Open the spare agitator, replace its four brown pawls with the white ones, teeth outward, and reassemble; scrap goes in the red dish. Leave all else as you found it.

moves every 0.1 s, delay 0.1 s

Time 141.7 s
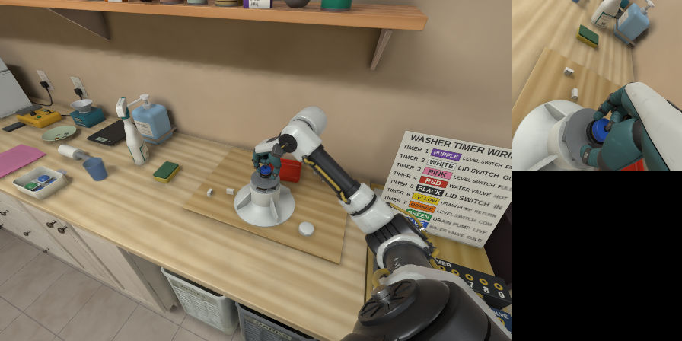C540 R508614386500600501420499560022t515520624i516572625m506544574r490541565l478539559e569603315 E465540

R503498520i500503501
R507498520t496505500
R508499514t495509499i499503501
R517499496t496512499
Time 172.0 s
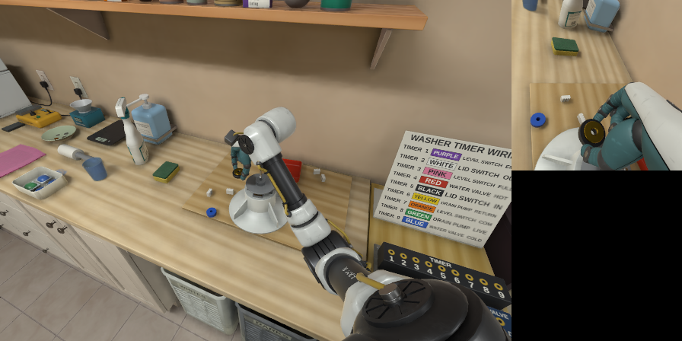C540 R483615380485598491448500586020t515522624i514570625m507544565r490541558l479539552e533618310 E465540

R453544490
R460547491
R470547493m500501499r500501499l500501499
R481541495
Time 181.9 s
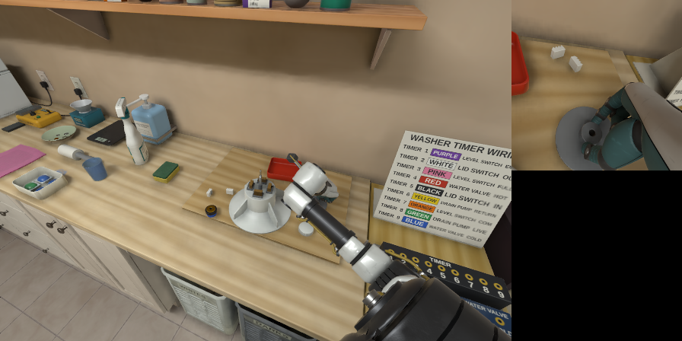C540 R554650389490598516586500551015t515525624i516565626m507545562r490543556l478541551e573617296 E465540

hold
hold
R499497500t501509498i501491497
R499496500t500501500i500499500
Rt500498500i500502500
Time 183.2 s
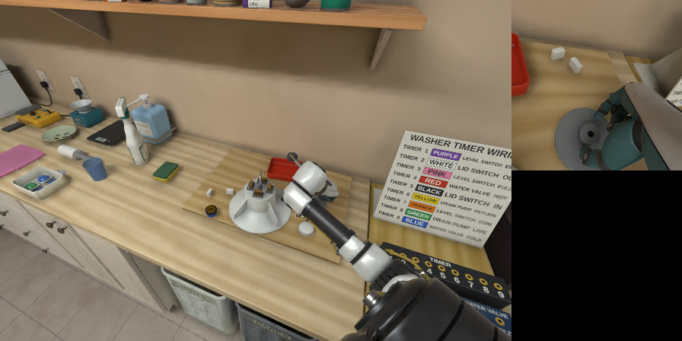C540 R553648389490598516586500552026t515519625i515575625m507544572r490540562l478539556e573616297 E465540

R488475497490486493500t500502500i500499500r500500503
R480473495486479489500
R472472493485476487500
R466470490486476485500
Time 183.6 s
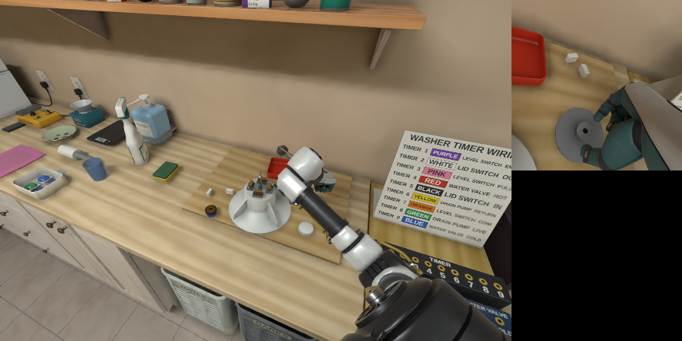C540 R546637386502600498569500572022t515521624i515573625m507543574r490540566l479539559e565617303 E465540

R463469488488477484500
R458468487490478484500
R455469489491480485500
R451470493493482487500
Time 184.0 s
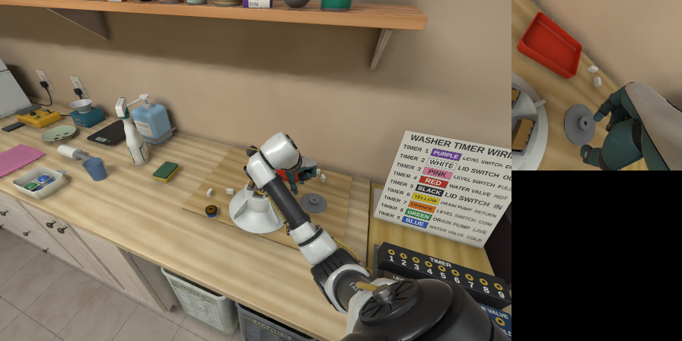C540 R533625382523597489547499588022t515521624i515573625m507543574r490540566l479539559e546621306 E465540

R446471497494484488500
R443475503496486489500
R442480508497489491500
R448493510499493494500
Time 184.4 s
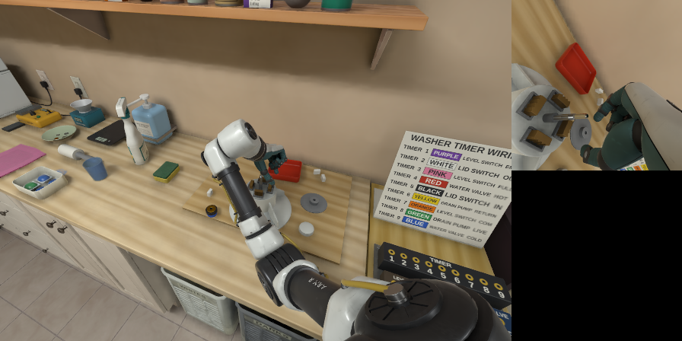C540 R509614382543590489525500597022t515521624i515573625m507543574r490540566l479539559e510616307 E465540

R459507509500496497500
R475516505500498499500
R489515502
R498510500
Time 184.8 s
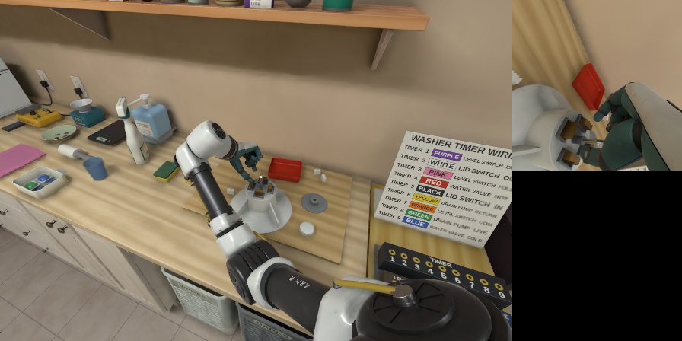C540 R498618385546588490521500598022t515521624i515573625m507543574r490540566l479539559e502612305 E465540

hold
R500499498
hold
hold
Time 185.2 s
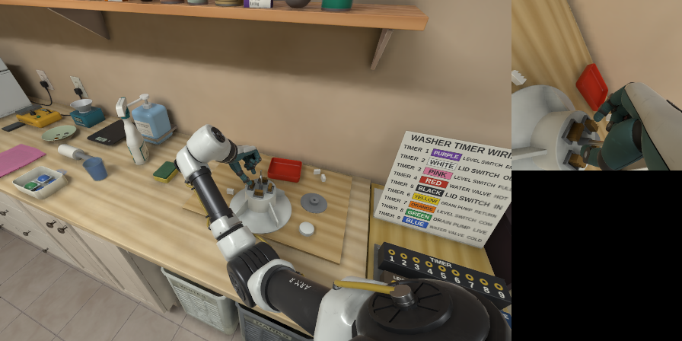C540 R497620385546588490521500598022t515521624i515573625m507543574r490540566l479539559e502613304 E465540

hold
R500503499500499499500
R501509499501498499500
R500512499
R500510499500499500500
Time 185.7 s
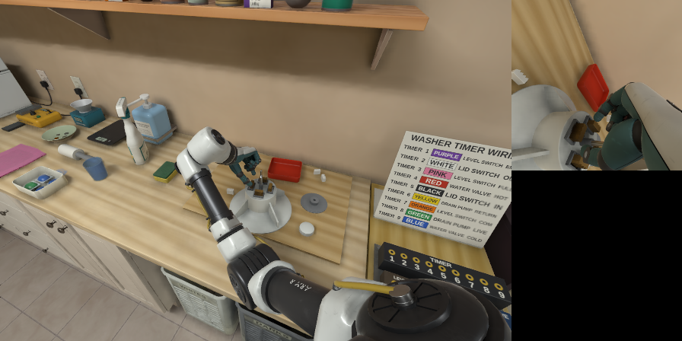C540 R498623386547588491520500598022t515521624i515573625m507543574r490540566l479539559e503615303 E465540

R500508499
R500505498t500505500i500495500
R500502498
R499500498t500505500i500495500
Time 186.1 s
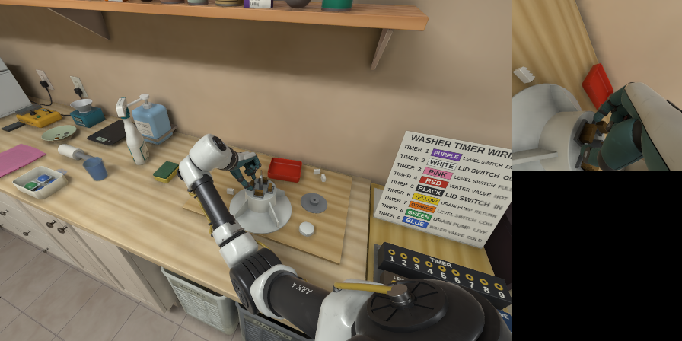C540 R498626386547588491519500598020t515522625i515572625m507543574r490540566l479539559e503616302 E465540

R500499499t500505500i500495500
Ri500495500
Rt500499500i500495500
Rt500502500i500499500
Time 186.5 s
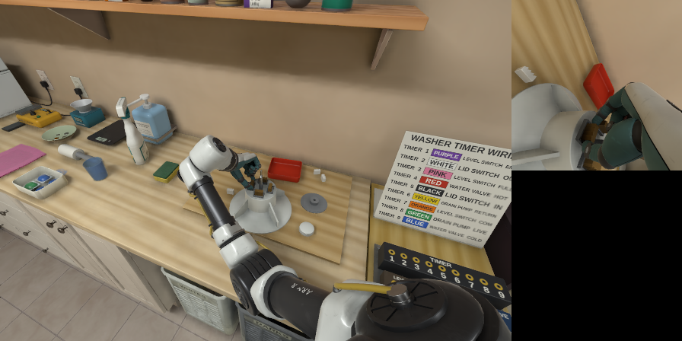C540 R497627386547588491519500598013t515527625i515565626m507543574r490540566l479539559e503616302 E465540

Rt501507499i501496499
R499494498t501512497i501492497m500500497r500500497l500501498
R499486498t501514496i501489497l501500497
R501476504501497500500m500500497r500500497l501500497
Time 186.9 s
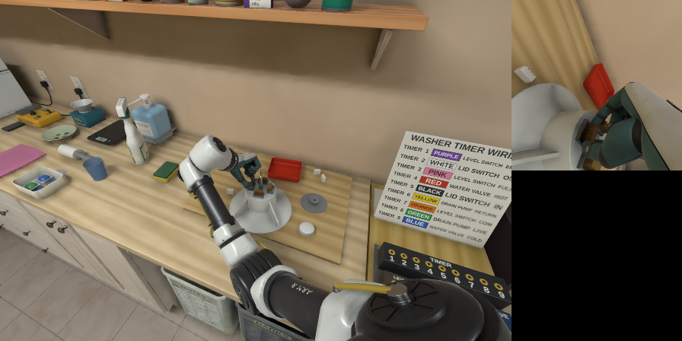C540 R497626386547588491519500598011t515528625i515564625m507543572r490540564l479539558e503615303 E465540

R504468512500492500500i502489497m500500497r500500497l501500497
R507469522500485500500t501511497m500500497r500500497
R510479533500479500500m500500497r500500497l500500498
R515492539500475500500m500500497r500500497l500500498
